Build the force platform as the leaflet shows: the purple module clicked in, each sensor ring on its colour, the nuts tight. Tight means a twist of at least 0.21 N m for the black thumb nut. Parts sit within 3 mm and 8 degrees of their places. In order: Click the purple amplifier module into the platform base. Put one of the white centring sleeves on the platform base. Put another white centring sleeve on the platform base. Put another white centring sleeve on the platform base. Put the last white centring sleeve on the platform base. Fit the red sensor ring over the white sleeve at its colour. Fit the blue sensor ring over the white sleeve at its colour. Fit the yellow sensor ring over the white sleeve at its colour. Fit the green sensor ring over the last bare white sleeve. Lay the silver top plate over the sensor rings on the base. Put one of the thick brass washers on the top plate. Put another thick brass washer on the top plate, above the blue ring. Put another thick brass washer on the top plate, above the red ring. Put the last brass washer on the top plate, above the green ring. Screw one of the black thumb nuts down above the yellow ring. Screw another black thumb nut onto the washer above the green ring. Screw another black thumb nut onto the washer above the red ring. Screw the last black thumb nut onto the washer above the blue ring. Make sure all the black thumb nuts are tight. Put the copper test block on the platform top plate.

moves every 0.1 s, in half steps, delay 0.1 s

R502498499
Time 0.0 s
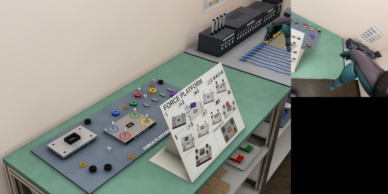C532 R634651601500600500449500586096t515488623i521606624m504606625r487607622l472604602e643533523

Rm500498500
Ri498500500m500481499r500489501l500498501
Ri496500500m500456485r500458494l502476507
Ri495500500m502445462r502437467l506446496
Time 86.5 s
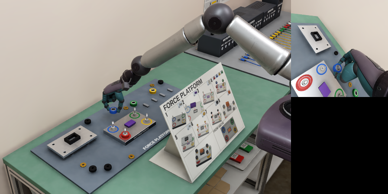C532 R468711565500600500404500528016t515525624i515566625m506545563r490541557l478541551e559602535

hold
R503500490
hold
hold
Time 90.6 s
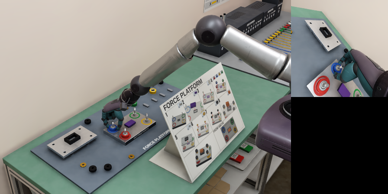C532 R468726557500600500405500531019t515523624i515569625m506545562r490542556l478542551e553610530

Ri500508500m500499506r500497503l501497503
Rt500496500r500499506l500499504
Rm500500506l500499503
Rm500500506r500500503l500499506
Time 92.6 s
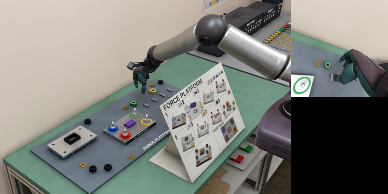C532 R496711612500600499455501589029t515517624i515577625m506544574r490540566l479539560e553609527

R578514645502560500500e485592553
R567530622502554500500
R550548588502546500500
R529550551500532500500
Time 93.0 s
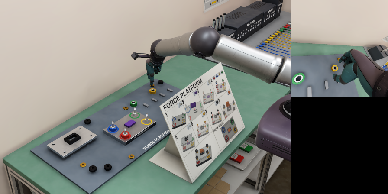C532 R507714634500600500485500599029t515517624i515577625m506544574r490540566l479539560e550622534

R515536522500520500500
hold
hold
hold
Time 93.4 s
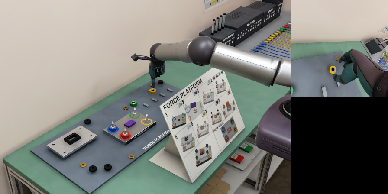C532 R510719638500600500497500600029t515517624i515577625m506544574r490540566l479539560e550631538

hold
R504516501
R504534501
R504550501
R502554500
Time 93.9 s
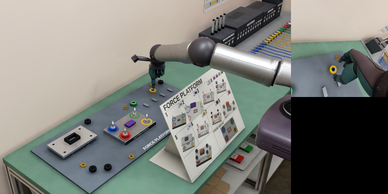C532 R510721638500600500497500600029t515517624i515577625m506544574r490540566l479539560e549633538

R502546500
R502534500
R504520499
hold
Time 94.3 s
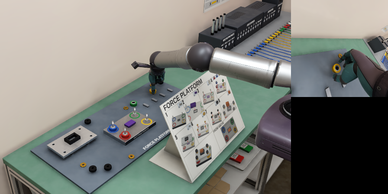C532 R510729638500600500497500600029t515517624i515577625m506544574r490540566l479539560e549638539

hold
hold
hold
Rt500505500i500495500
hold
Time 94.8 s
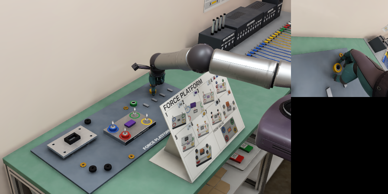C532 R510730638500600500497500600029t515517624i515577625m506544574r490540566l479539560e549639540

Ri500495500
Rt500504500i500495500
Rt500504500i500495500
Rt500504500i500495500
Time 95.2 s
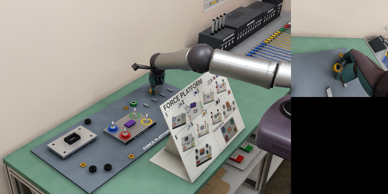C532 R510730638500600500497500600021t515522624i515572625m506544574r490540566l479539560e549639540

Rt500504500i500495500
Rt500503499
Rt501509498i502491498m500500498r500500498l500501498
Rt501514496i502486496m500500497r500500497l501500497
Rt501515496i502485495m500500497l501500497
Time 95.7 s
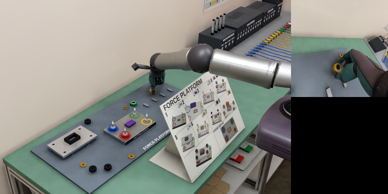C532 R510730638500600500497500600017t515525624i515568626m506544573r490540565l479539560e549639540

Rt501516496i502484496m500500497r500500497l501500497
R502488500m500500497r500500497
R502468500i502485496m500500497l500500498
R502440500m500500497r500500497l500500498
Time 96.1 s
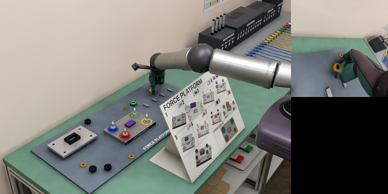C532 R510730638500600500497500600015t515525624i515567626m506544569r490540561l479539555e549639540

R502412500
R502404500t502517496i502484495m500500497r500501497l500501498
R502408500t502518495m500500497l500501498
R504432499
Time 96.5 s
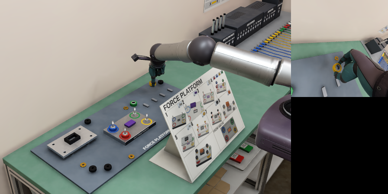C532 R510717638500600500497500600015t515525624i515567625m507544565r490540558l479540553e550631538

R504458499m500501498r499501499l500501499
R504480499
hold
Rt502517496i503483495r500501499l500501499
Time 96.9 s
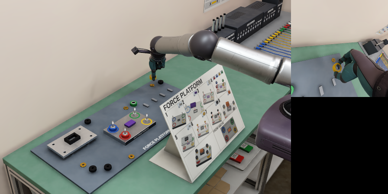C532 R510711638500600500497500600016t515526624i515567625m507545563r490541557l478541552e550626537

hold
hold
B500503500
B500511500
B500523500
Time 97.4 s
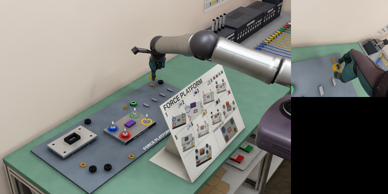C532 R510711638500600500497500600016t515526624i515567625m507545563r490542556l478542551e550625537

R499498496502498500500 B500535500
R497496494 B500545500
B500554500
B499560500
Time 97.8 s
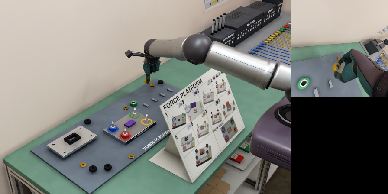C532 R502711628500600500496500600016t515526624i515567625m507545563r490542556l478542551e542625526

B499564500
B500566500
B500566500
B500563500
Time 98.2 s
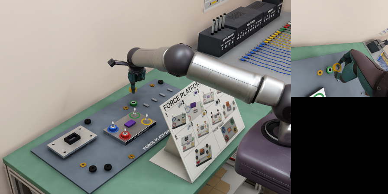C532 R485710606500600500496500600016t515526624i515567625m507545563r490542556l478542551e525625504

B500557500
B500550500
B500541500
B500531500
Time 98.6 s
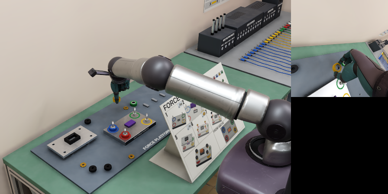C532 R469711586500600500496500600016t515526624i515567625m507545563r490542556l478542551e510625485

B500519500
hold
hold
hold
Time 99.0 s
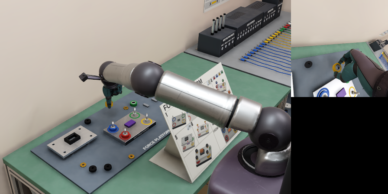C532 R464711579500600500496500600016t515526624i515567625m507545563r490542556l478542551e504625478

hold
R499498496
hold
hold
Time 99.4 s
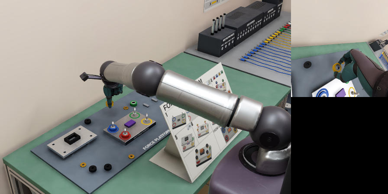C532 R464711579500600500496500600016t515526624i515567625m507545563r490542556l478542551e505625478

R508498499
R529498494500504500500
R557498488500508500500
R598498480500512500500
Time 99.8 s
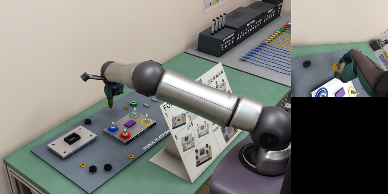C532 R466711579500600500497500600016t515526624i515567625m507545563r490542556l478542551e505625477

R632498474500516500500
R653498471500520500500
R659502468498520500500
R639508471498518500500
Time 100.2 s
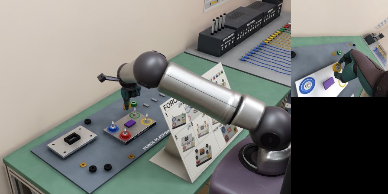C532 R485710575500600501506499600016t515526624i515567625m507545563r490542556l478542551e506616473

R612512479498516500500
R571512486
hold
hold
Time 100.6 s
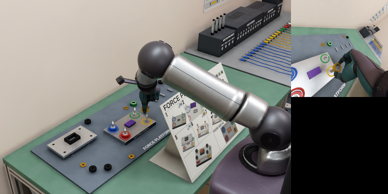C532 R502712572499600500514500599016t515526624i515567625m507545563r490542556l478542551e509608473

hold
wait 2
R504502499
R504508499
R504512499
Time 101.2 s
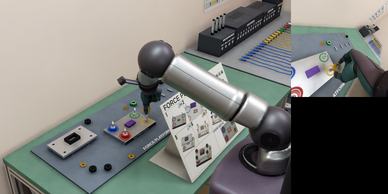C532 R503713572500600500514500599016t515526624i515567625m507545563r490542556l478542551e509608473

R504514499
R504514499
R502512500
R502512500
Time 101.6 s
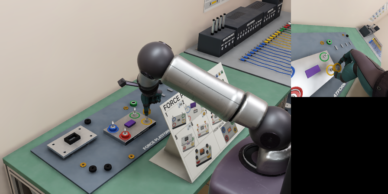C532 R503715572500600500514500599016t515526624i515567625m507545563r490542556l478542551e509609474

R502512500
R504514499
R504514499
R502514500
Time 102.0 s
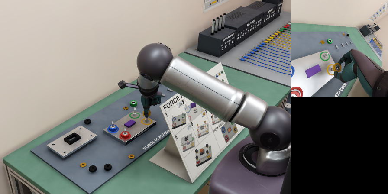C532 R503717572500600500514500599016t515526624i515567625m507545563r490542556l478542551e508611475

R502514500
R502514500
R502512500
R502512500
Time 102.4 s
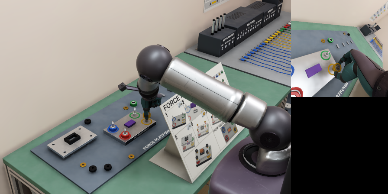C532 R503720572500600500514500599016t515526624i515567625m507545563r490542556l478542551e508612475

R502512500
R502514500
R502514500
R502514500
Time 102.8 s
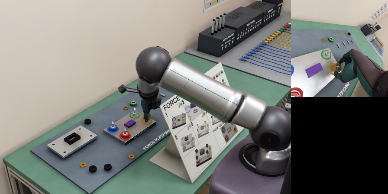C532 R503722572500600500514500599016t515526624i515567625m507545563r490542556l478542551e507614476

R502512500
R502512500
R502512500
R502510500
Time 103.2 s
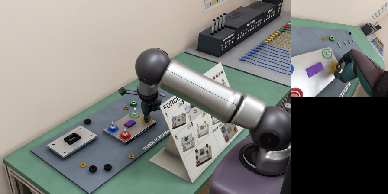C532 R503724572500600500514500599016t515526624i515567625m507545563r490542556l478542551e507615477

hold
hold
hold
R502500500t501516496i502485496r500501500
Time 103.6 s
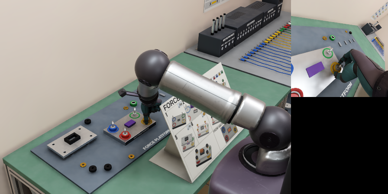C532 R503726572500600500514500599016t515526624i515567625m507545563r490542556l478542551e507616477

Rt500507499i501493499
Rt500499500i500501500r500499500
Rt500497500i500502500r500499500
Rt500496500i500504500
Rt500492500i500508500m500499504r500499502l500499501
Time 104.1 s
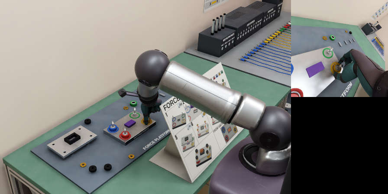C532 R503726572500600500514500599019t515523624i515570626m507545563r490542556l478542551e507616477

Rt500494500m500498507r500499506l501498505
Rm500498508r500499505l500499504
Rm500500506l501498504
Rm500500504r500500502l501498503
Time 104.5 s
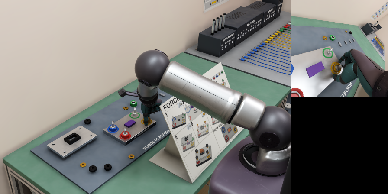C532 R503726572500600500514500599028t515517624i515577626m507543570r490540561l478540555e507616477

Rr500500502l501499503
R502482500m500500502r500500502
R502462502r500500502
R498434514500498500500r500500502l500500502
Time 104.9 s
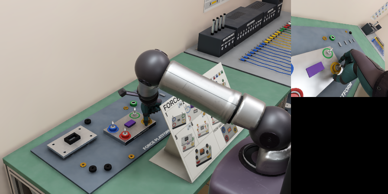C532 R503725572500600500514500599029t515516624i515577626m507543574r490540564l479539558e507616477

R490414532500494500500r500500502
R475418566500492500500
R461442600500488500500
R453470626500486500500
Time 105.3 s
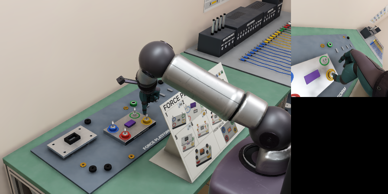C532 R501714576500600500512500599029t515516624i515577626m507543574r490540566l479539560e510610477

R448488636500484500500e526570601
R448502636502484500500
R451518628502484500500
R461536600502486502500
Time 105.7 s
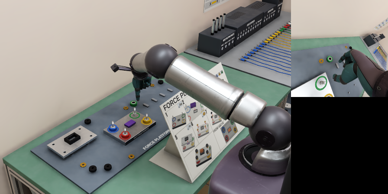C532 R493711596501600499504501600029t515516624i515577626m507543574r490540566l479539560e513619492

R475550566500488502500
R487546534
hold
hold
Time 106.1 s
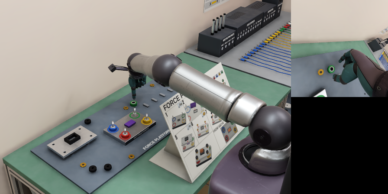C532 R488717609501600499497501600029t515516624i515577626m507543574r490540566l479539560e519632504

R500502500502500502500
hold
hold
R502518500
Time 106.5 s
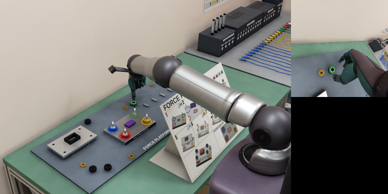C532 R487719610500600500497500600029t515516624i515577626m507543574r490540566l479539560e519634505

R502534500
R502550500
R502554500
R502548498
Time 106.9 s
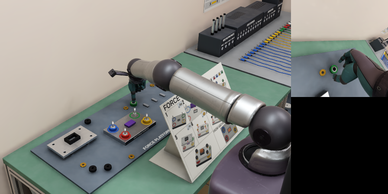C532 R487723610500600500497500600029t515516624i515577626m507543574r490540566l479539560e519637506

R502536498
hold
hold
R502502500
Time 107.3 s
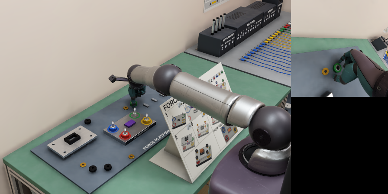C532 R487730610500600500497500600029t515516624i515577626m507543574r490540566l479539560e520642506

hold
hold
hold
Rt500505500i500494500
hold
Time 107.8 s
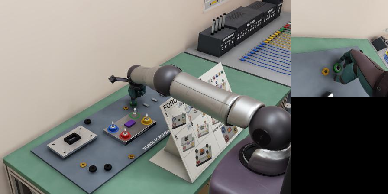C532 R487730610500600500497500600029t515516624i515577626m507543574r490540566l479539560e520643507

Rt500505500i500494500
Rt500504500i500494500
Rt500504500i500494500
Rt500504500i500494500
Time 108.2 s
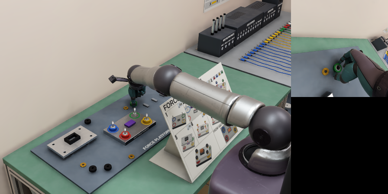C532 R487730610500600500497500600020t515522624i515570626m507543574r490540566l479539560e520643507

Rt500501500i500497500
Rt500507499i501492498m500500499r500500499l500500499
Rt501513497i502485496m500500497r500500497l501500497
Rt502518495i503482494
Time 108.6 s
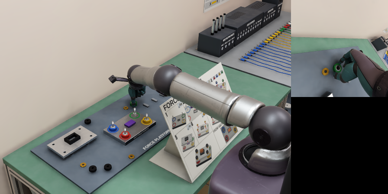C532 R487730610500600500497500600017t515523625i515567626m507543574r490540565l479539559e520643507

Rm500500497r500500497l501501497
Rt502519495i503482494m500500497r500500497l501500497
R502494498m500500497
R502478498m500500497r500500497l500500498
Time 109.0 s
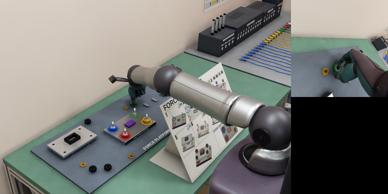C532 R487730610500600500497500600016t515524624i516566625m507544570r490540561l480539555e520643507

R502454498500498500500
R503422492500486500500m500500497r500501497l500500498
R503398477500472500500
R507400445500458500500m500500497l500501498
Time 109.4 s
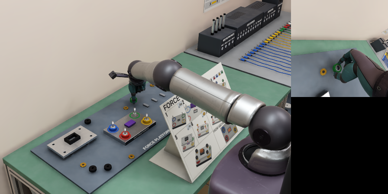C532 R488723610500600500494500600016t515524624i516566625m507544566r491541558l479539553e520638506

R510420410500448500500r499501499
R512452381500442500500
R511478371500442500500m500501498r499501499l500501499
R508498384500450500500
